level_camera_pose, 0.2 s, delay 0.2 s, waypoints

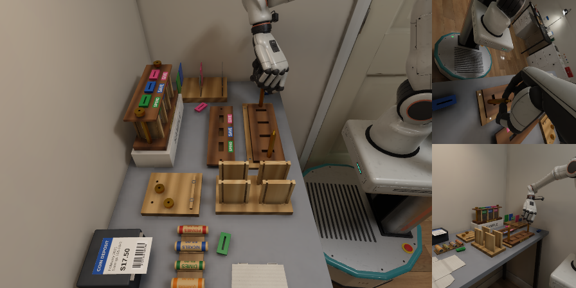R 152 517 745, -27 96 0, 63 18 -75, 3, tips 24 49 154, 26 82 157, 9 64 89, -14 61 79, -31 60 72. Base. Camera 620, -2 73 68, 100 3 0
R538629436473596500563518425003t500500500i500500500m500500500r500500500l500500500 B500500500

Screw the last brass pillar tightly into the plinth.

R538629436472596498568518429012t500493500i499509500m500499503r500499502l500499502
